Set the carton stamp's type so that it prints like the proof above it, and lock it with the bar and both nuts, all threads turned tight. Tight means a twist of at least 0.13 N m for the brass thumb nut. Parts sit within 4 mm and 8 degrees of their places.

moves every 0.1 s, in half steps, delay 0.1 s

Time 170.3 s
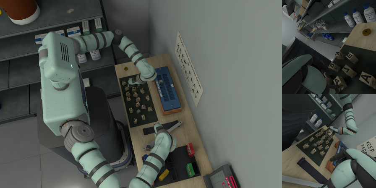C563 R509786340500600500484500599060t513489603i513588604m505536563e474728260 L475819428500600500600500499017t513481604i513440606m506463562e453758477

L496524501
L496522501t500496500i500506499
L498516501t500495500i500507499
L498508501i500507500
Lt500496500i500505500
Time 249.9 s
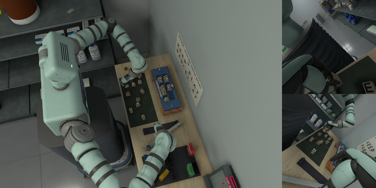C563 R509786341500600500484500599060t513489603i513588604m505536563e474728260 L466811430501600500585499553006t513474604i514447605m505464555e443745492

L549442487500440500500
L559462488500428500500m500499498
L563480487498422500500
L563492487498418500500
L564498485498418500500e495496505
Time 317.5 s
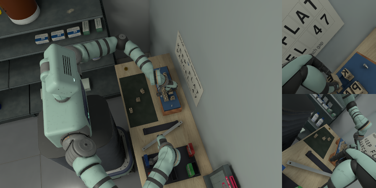C563 R513786326500600500485500599060t513489603i513588604m505536563e476728246 L533802409499600499403499476007t513475604i513449605m506462553e462751461

hold
L497498503500500498500
hold
hold
hold
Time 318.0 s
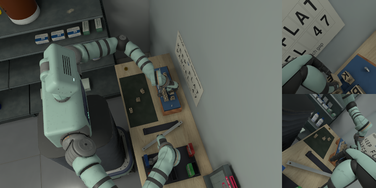C563 R513786326500600500485500599060t513489603i513588604m505536563e476728246 L534802409500600500403500476007t513475604i513449605m506462553e462751461

hold
L497498503
hold
hold
L498496501
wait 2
L498502500500498500500
L498510500
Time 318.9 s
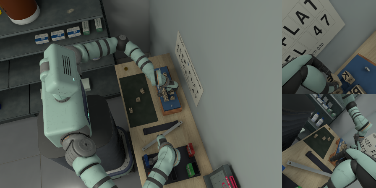C563 R513786326500600500485500599060t513489603i513588604m505536563e476728246 L534802409500600500403500475007t513475604i513449605m506462553e462752461

L497518497500498500500
L497524497
L498524500
L498518501
L498512501
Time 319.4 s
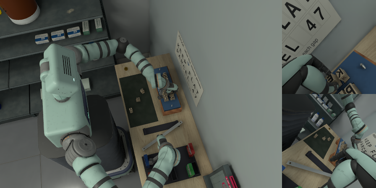C563 R513786326500600500485500599060t513489603i513588604m505536563e476728246 L534808409500600500403500475007t513475604i513449605m506462553e461755459

L498508501
hold
L498500501t501492498i501508498
Lt500497499i500503499
Lt500501500i500499500
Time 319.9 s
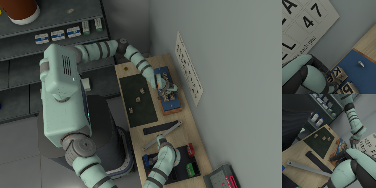C563 R513786326500600500485500599060t513489603i513588604m505536563e476728246 L534810409500600500403500475008t513475604i513448605m506462553e461756459

Li500499500
Lt500502500i500498500
Lt500502500i500498500
Lt500503500i500497500
Li500497500m500500501
Lt500501500i500497500m500501505
hold
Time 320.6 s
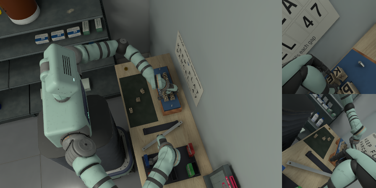C563 R513786326500600500485500599060t513489603i513588604m505536563e476728246 L534810409500600500403500475014t513479604i513444605m506462553e461756459

Lm500500505
R499496496 L500490502
R499496485 L498484501m500500502
R502498467 L496472499m500500502e506480501
R505498452t500501501i500498501 L497460497500502500500t500501500i500498500
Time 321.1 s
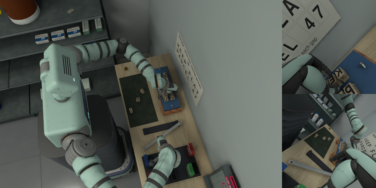C563 R513786322500600500485500599060t513489603i513588604m505536563e474727244 L534807409500600500403500475014t512479604i513442605m506463559e461754459

R509500436t500507501i500493501 L494462484500510500500t500503500i500497500m500500502
R510506424t500511501i500488501 L490474467500520500500
R510510426498498500500t500512501i500488500 L484482445500534500500t500502500
R509516438i500489500 L479492425500546500500m500501502
R506514456t500507500i500489500 L474500411500554500500
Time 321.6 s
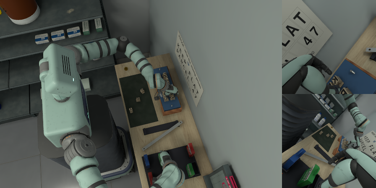C563 R516789303500600500484500599040t513502606i513573605m505536563e467724240 L531801397500600500400500499018t512482604i513439606m506463561e463751458

R502508474t500504498i500489500 L472506405500558500500
R499504487t500507499i500496500 L472520405498560500500
Rt500509500i500496500 L472534403498562500500
Rt500510500 L472544403498562500500
Rt500506500i500490499m500500499 L472552403500560500500
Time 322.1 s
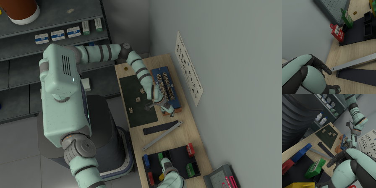C563 R517790299500600500484500599025t513512605i513564606m505536563e466724239 L524809370500600500416500554018t512482604i513439606m506464563e467756446

Rt500499500i500498500 L474550411500554500500
R498496501t500502500 L477540425498546500500
L482524446498534500500
L489510469498520500500
L493502486498510500500
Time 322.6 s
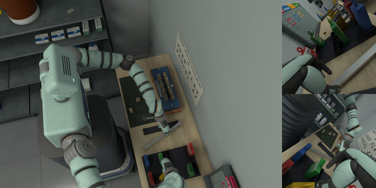C563 R517790299500600500484500599021t513516605i513561606m505536562e466724239 L519819352500600500442500581018t512482604i513439606m506464563e469759433

hold
hold
hold
L498498501
L496500499
L494504499
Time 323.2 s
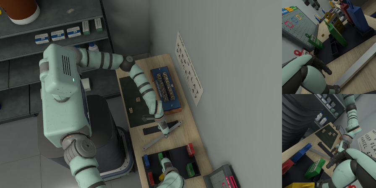C563 R517790299500600500484500599020t513516605i513561606m505536562e466724239 L519819351500600500443501582018t512482604i513439606m506464563e469760432

L494508499
L496516499
L496522501
L498520501
L498518501500500500500
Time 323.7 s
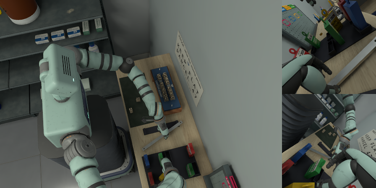C563 R517790299500600500484500599020t513516605i513561606m505536562e466724239 L519824350500600500443500582018t512482604i513439606m506464563e468763431

L498512501
L498506501e504498493
hold
L498498501
hold
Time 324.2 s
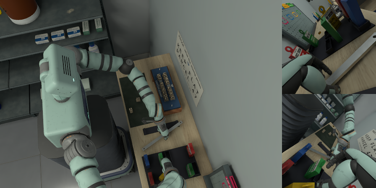C563 R517790299500600500484500599020t513516605i513561606m505536562e466724239 L519827350500600500443500582018t512482604i513439606m506464563e468763430

Lt500495500i500506500
hold
Li500506500
Lt500496500i500506500
Lt500497500i500506500
Lt500497500i500506500
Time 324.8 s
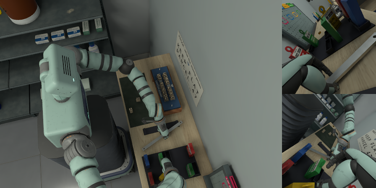C563 R517790299500600500484500599020t513516605i513561606m505536562e466724239 L519827350500600500443500582008t513476604i513448606m506464563e468763430

Lt500496500
Lt501495499i501506498m500500499
Lt501489497i502512495m500500497
Lt502484495i503517493
L498496501i503515494m500500497
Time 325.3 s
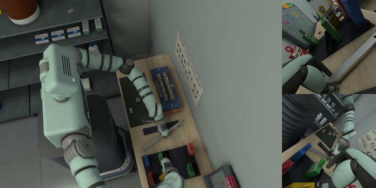C563 R517790299500600500484500599020t513516605i513561606m505536562e466724239 L519827350500600500443500582005t513475604i513451605m506464560e468763430

L498492501t502483494i503516494m500500497
L498486501
L498480501m500500497
L498476501
L498474501
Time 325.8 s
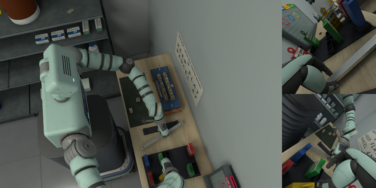C563 R517790299500600500484500599020t513516605i513561606m505536562e466724239 L519824351500600500443500582005t513474604i514450606m506463557e469761431

L496478501t501485495i502518493m500500497
L496484501
L498490501
hold
Lt502485495i503517493m500499499
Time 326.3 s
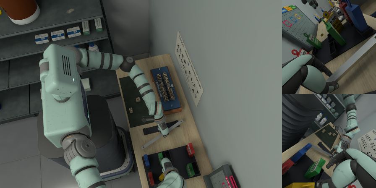C563 R517790299500600500484500599020t513516605i513561606m505536562e466724239 L519821351500600500443500582005t513474604i513450606m506463554e469760432

hold
hold
L498486501
L498474501
L497458503
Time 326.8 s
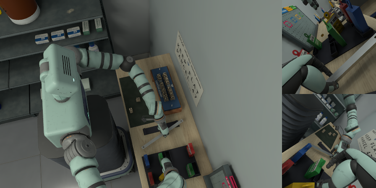C563 R517790299500600500484500599020t513516605i513561606m505536562e466724239 L518819350500600500443500582005t513474604i513450605m506462553e470760432

L498440508500496500500
L497428522500490500500
L498424541500482500500
L500432562500470500500
L500448578500462502500
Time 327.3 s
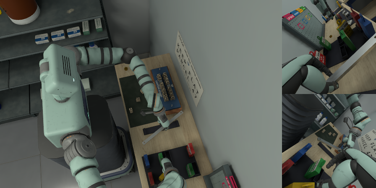C563 R517790299500600500484500599020t513516605i513561606m505536562e466724239 L519801359501600500432501573005t513474604i513450605m506462553e471749443

L500468586500458500500
L501484591502456500500
L500492593502456500500
L500496593500456500500
L502498593500454500500
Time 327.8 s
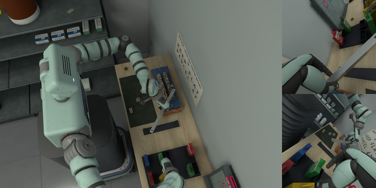C563 R517790299500600500484500599020t513516605i513561606m505536562e466724239 L519796383501600500408501540005t513474604i513450605m506462553e464746459

L500500593500454502500
L500498593502456500500
L500498593502456500500
L501498591500456500500e476486533
L500496586500458500500
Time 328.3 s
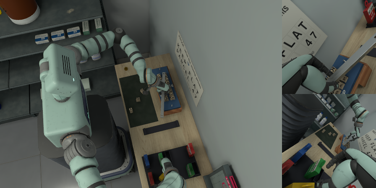C563 R517790300500600500484500599020t513516605i513561606m505536562e466724239 L520797406500600500400500502005t513474604i513450605m506462553e457745469

L500496576502464500500
L500496560502470500500
L499498539502482500500
L497500520500492500500
L498504508500496500500
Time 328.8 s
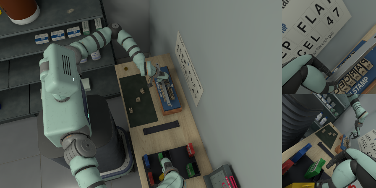C563 R517790300500600500484500599020t513516605i513561606m505536562e466724239 L521797422500600500403500475005t513474604i513450605m506462553e452743475

L498506501
L498506501
L498506501
hold
hold
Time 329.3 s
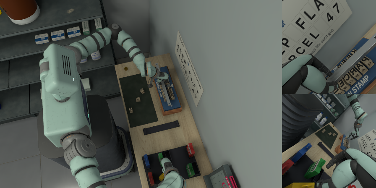C563 R517790300500600500484500599020t513516605i513561606m505536562e466724239 L521799422500600500403500475005t513474604i513450605m506462553e452744475

hold
hold
L498498501
L497502503
L497506503500502500500
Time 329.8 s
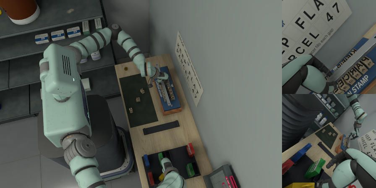C563 R517790299500600500484500599020t513516605i513561606m505536562e466724239 L521800422500600500403500475005t513474604i513450605m506462553e452744475

L497510503
L498512501
L498514501
L498516501
L498514500
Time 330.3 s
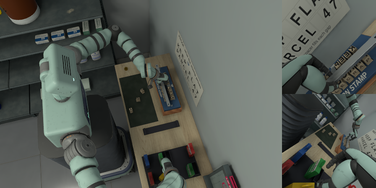C563 R517790300500600500484500599020t513516605i513561606m505536562e466724239 L521804423500600500403500476005t513474604i513450605m506462553e451747475

L498510500
L498506501
L498504501t501488497i502512496
Lt501496499i501504499
Lt500501500i500499500
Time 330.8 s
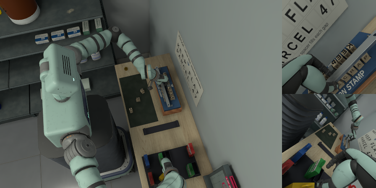C563 R517790300500600500484500599020t513516605i513561606m505536562e466724239 L521807423500600500403500476006t513475604i513450606m506462553e451748474

Lt500501500i500499500
Lt500502500i500498500
Lt500502500i499498500
Lt500505500i499493500m500500501
Lt500507500i499489499m500501504
Lt500505500i500492500
Lt500502500i500496500m499501506
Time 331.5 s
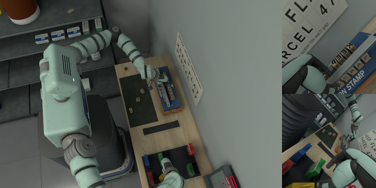C563 R517790300500600500484500599020t513516605i513561606m505536562e466724239 L521807423500600500403500476017t513482604i512441605m506463555e451748474

Lm499500505
Lm500500505
Lm500500502
Lm500500502
hold
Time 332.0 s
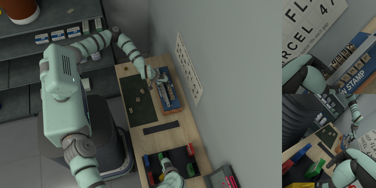C563 R517790300500600500484500599020t513516605i513561606m505536562e466724239 L521807423500600500403500476019t513483604i513439606m505464562e451748474

R497496503i500499500 L498496501
R499496512500506500500t500502500 L498490501500500498500
R500496527500512500500 L498484501
R502496552500522500500 L497476503500500498500
R505498573500532500500 L496470507500500498500
R507498592502542499500 L490478524501500496500
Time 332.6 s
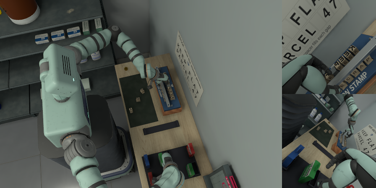C563 R518790308500600499497501600018t513518605i513561606m505536562e467725240 L521803423501600501403501476019t513483604i513439606m505464562e451747475

R508496605502548499500e541510526 L485488544501500494500
R506496612502548499500 L480494567
R506496612503548497500 L475496585501502496500e442476546
R506496612503548497500 L475498589501502496500
R506496612505550497500 L479496577501502496500
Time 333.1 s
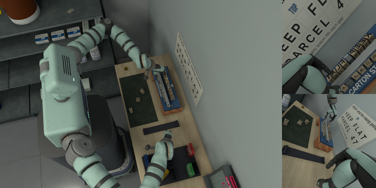C563 R521791339500600501544499590018t513518605i513561606m505536562e483731252 L516801442506600502403506477019t513483604i513439606m505464562e437741486

R508496611505550497500 L485498554
R511496610503550495500 L490498533
R511498610503550495500 L494498515
R509502609503550497500 L497496503
R509514609501550496500
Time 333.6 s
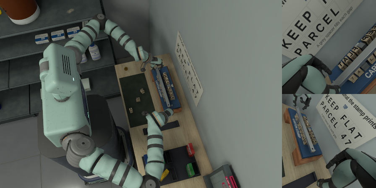C563 R524791370503600503580496560018t513518605i513561606m505536562e499742280 L514801450506600502403507477019t513483604i513439606m505464562e431739489

R507528607501550496500
R505536598501544496500
R505538583501538496500
R503528556501528496500
R501514531499516498500
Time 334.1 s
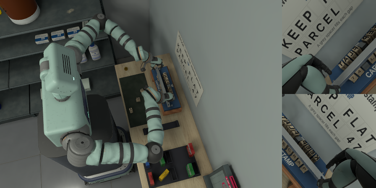C563 R526800394506600502596494526018t513518605i513561606m505536562e501752312 L514801451506600502403507477019t513483604i513439606m505464562e431739489

R499504512500508498500
hold
hold
hold
hold
hold
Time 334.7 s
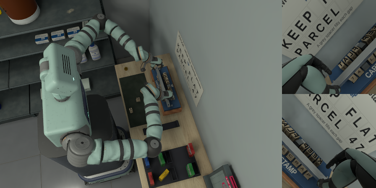C563 R526801396507600502597493523018t513518605i513561606m505536562e500753315 L514801451506600502403507477019t513483604i513439606m505464562e431739489

R501498496
R501498494 L499496494
R499498494
hold
hold
R499496498
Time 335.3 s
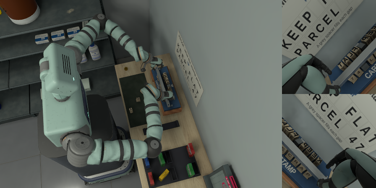C563 R526801396507600502597493523018t513518605i513561606m505536562e501753314 L514801450506600502403507477019t513483604i513439606m505464562e432739489

hold
L500498498
R501500496 L500502498
R501506496500498500500 L499506498
R499512496 L499512498500500498500
R499516498 L499518498
R499516498 L499518498
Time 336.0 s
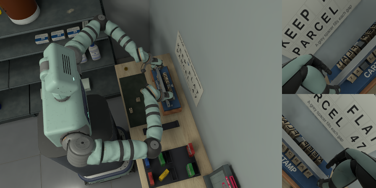C563 R527804395507600502597493524018t513518605i513561606m505536562e500754314 L514804450507600502403507477019t513483604i513439606m505464562e432741489

R499512498 L499512498
R499506498 L499504498
hold
hold
Rt499502500i499498500 Lt500498500i500503500
Rt499505500i499495500 Lt500495500i500506500
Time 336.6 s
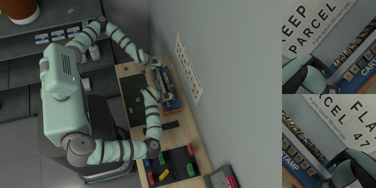C563 R527806395507600501597493524018t513518605i513560606m505536562e500756314 L514806450507600502403507477018t513482604i513439606m505464562e432743488

Rt500505500i500494500 Li500506500
Rt500506500i500494500 Lt500495500i500506500
Rt500505500i500494500 Lt500496500i500507500
Rt500505500i500494500 Lt500496500i501506500
Rt500505500i501493500 Lt500496500i501507500
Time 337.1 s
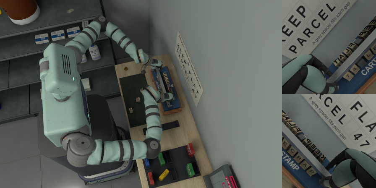C563 R527806395507600501597493524007t513525605i513553606m505536562e500756314 L514806450507600502403507477008t513476604i513447606m505464562e432743488

Rt500503499i501496499 Lt500499500i501503499
Rt501509497i502491497m500500499 Lt500493498i501509497m500500499
Rt501515495i502485494m500500497 L499498498t501487495i502514494m500500497
Rt502518494i503484493 Lt502483494i503516493
Ri503483493m500500497 L499496498m500500497
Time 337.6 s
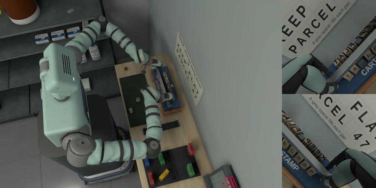C563 R527806395507600501597493524005t513526605i513550605m505536560e500756314 L514806450507600502403507477005t513475604i514451605m505464560e432743488

R497494497t502518494i503484494m500500497 L499494498t502483495m500500497
R499492498 L499492496i501516494
R500490500m500500497 L499490496m500500497
R504492501 L504492499
R510494500 L510494500
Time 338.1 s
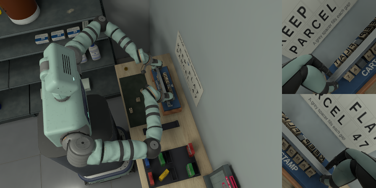C563 R528805395507600501597493524004t513527605i514551606m505536556e500755314 L515806450507600502403507477005t513475604i513451605m505463556e432742488

R516496502i502483493m500500498 L515496499m500500498
R520498503 L516496500500498500500
R514496501500498500500 L514496501
R508496500m500501499e503490505 L508496500m500499498
L502496499
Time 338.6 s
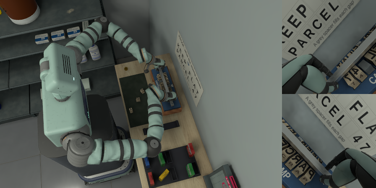C563 R532805396507600501597493525004t513527605i514551606m505537554e500754315 L519806451507600502403507476005t513475604i513451605m505463554e434743487

R500496498
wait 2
R496498499 L499498498
R496500501 L500500500
R496502501 L498502501
R496504501 L498502501
